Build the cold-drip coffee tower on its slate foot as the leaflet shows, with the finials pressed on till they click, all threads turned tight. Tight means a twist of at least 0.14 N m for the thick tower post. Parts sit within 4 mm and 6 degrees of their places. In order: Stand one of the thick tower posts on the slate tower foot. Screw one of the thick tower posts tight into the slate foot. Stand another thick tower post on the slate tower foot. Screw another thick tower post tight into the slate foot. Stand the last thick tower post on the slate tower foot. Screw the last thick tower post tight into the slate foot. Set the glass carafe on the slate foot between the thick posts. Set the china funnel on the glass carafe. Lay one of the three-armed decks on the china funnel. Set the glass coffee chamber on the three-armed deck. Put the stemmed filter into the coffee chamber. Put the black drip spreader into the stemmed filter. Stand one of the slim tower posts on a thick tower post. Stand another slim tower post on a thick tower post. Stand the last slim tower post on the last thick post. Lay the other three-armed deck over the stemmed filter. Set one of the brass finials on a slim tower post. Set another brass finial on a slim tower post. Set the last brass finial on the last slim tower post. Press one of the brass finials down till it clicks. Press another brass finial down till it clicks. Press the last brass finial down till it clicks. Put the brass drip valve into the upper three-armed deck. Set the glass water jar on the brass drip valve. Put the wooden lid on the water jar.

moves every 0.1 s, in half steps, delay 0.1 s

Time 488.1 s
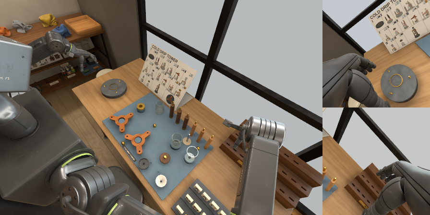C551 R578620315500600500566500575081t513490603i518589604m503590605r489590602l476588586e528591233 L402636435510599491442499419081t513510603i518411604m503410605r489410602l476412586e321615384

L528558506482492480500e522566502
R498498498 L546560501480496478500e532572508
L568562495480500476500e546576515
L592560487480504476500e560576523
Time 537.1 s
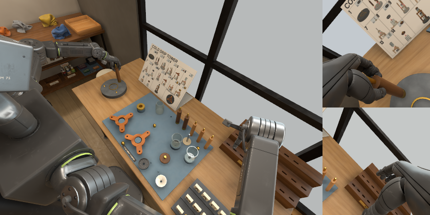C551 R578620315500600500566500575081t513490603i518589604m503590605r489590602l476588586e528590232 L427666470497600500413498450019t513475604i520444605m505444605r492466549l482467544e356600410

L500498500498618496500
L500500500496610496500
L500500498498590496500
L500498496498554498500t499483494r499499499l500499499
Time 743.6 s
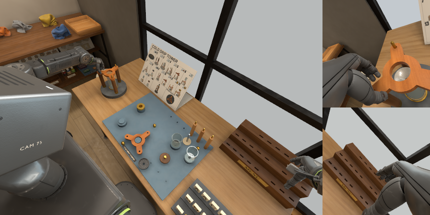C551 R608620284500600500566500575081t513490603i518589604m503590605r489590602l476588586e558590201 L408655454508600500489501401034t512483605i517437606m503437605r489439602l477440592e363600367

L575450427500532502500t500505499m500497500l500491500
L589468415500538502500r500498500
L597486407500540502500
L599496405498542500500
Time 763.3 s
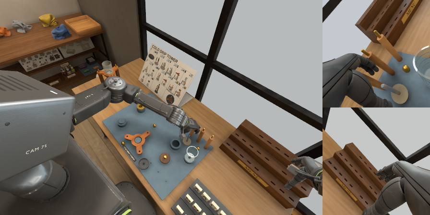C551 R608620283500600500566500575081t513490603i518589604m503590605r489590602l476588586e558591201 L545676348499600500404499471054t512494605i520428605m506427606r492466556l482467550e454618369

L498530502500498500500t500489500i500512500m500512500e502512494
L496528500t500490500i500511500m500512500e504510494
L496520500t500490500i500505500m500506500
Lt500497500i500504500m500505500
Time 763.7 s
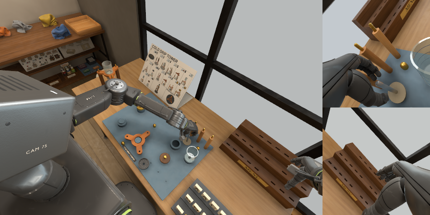C551 R608620283500600500566500575081t513490603i518589604m503590605r489590602l476588586e558591201 L545681349499600500404499470028t512482605i520441605m506441606r492466556l482467550e454620368

Lt500496500
Lt500497499i500503500m500504499
Lt501490498i500506499m499506498r500500498l500500498
Lt500496500i500503500m500503500r500501500l500499500
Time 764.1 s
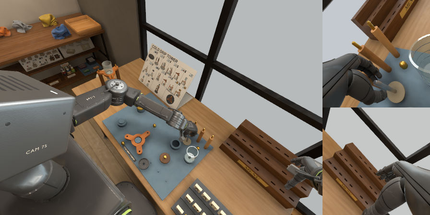C551 R608620283500600500566500575081t513490603i518589604m503590605r489590602l476588586e558591201 L545681349499600500405499470019t513477604i520445605m505445605r492466555l482467550e454620368

Lt500497500i500504500m500504500r500500501
Lt500499501i500503501m500503501r500500501l500500501
Lt500497500i500505500m500505500
Lt500496500i500505500m500505500
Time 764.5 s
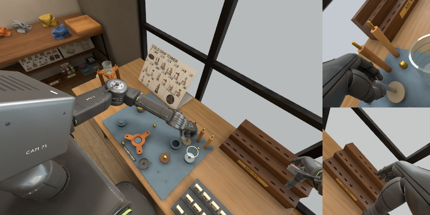C551 R608620283500600500566500575081t513490603i518589604m503590605r489590602l476588586e558591201 L545681349499600500405499470011t513473604i520449606m505450605r492466556l482467550e454620368

Lt500496500i500506500m500505500
Lt500496500i500505500m500505500
Lt500499500i500506500m500501500
Lt500496499i499502499m500502499r500500499l500500499
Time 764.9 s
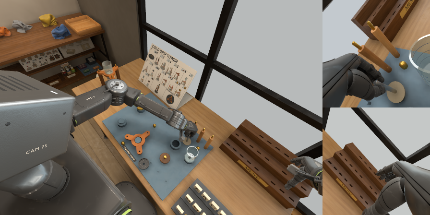C551 R608620283500600500566500575081t513490603i518589604m503590605r489590602l476588586e558591201 L546681349499600500405499470004t513471605i520454606m506454606r492466556l482467550e454620368

Lt500494498i499502498m500502498r500500497l501500498
Lt500491497i499503498m500505498
Lt500494498i500503499m500504499l501500498
Lr500500498l500500498
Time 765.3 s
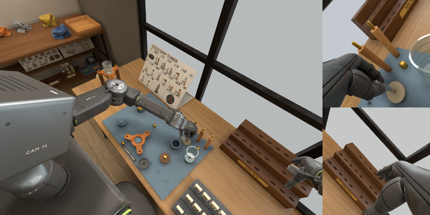C551 R608620283500600500566500575081t513490603i518589604m503590605r489590602l476588586e558591201 L545681349499600500405499470003t513470604i520455606m506454606r492467553l483467548e454620368

Lr500499498
L498494500l500499499
L494476502
L488452506
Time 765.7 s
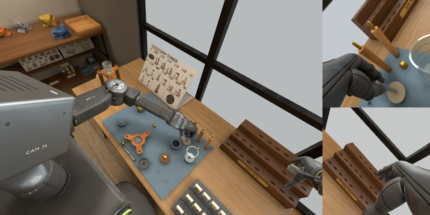C551 R608620283500600500566500575081t513490603i518589604m503590605r489590602l476588586e558591201 L545680349499600500405499470003t513470604i520455606m506454606r492466551l482466546e454619368

L466428520500496498500
L442416535500492498500
L419418549500490500500t501493499m499504498e427452549
L405424557500490502500t501493498i499503499m499505498r500500499l500500499e411452549
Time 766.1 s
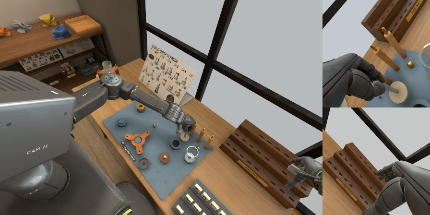C551 R608620283500600500566500575081t513490603i518589604m503590605r489590602l476588586e558591201 L536666355500600500406500466003t513470605i520455606m506454606r492466551l482466546e445613375

L397434561498488502500r500499499e399458545
L393440564498488502500e397462537
L391448566500488502500r500499499e392468530
L389450566500488502500e388472522
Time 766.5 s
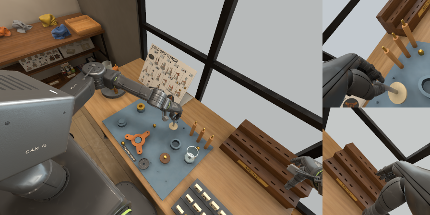C551 R608620283500600500566500575081t513490603i518589604m503590605r489590602l476588586e558591201 L518656366500600500409500460002t513470604i520455606m505455606r492465550l482466545e427606382

L389454568500488502500e386474514
L389456568500488500500e382472508
L389456570500488500500
L391456572498488502500
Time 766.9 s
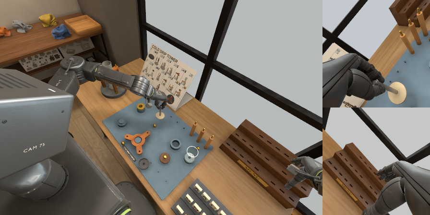C551 R608620283500600500566500575081t513490603i518589604m503590605r489590602l476588586e558591201 L499648378500600500412501453002t513470604i520455606m505455606r492465550l482466545e406602384

L393454576498488502500
L395456577500486502500
L395456577500486500500
L397456579500486500500
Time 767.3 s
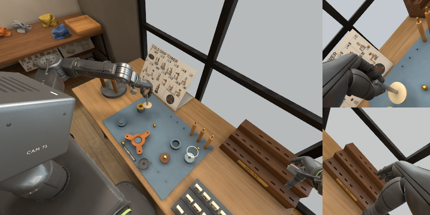C551 R608620283500600500566500575081t513490603i518589604m503590605r489590602l476588586e558592201 L481641391500600500416500446002t513470604i520455606m505455606r492465550l482466545e387599380

L399456581500488502500e420490467
L401456583500488502500e432488467
L405456585500488502500
L405456587500488500500
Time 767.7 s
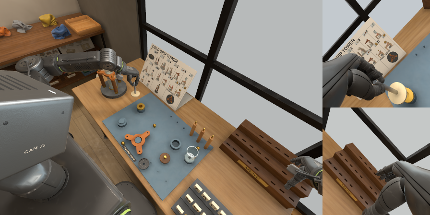C551 R608620283500600500566500575081t513490603i518589604m503590605r489590602l476588586e558591201 L466634404500600500419499441002t513470604i520455606m505455606r492465550l482466545e374598374

L407456589500488500500
L409456589502486500500
L411456591502486502500
L413456591502486502500
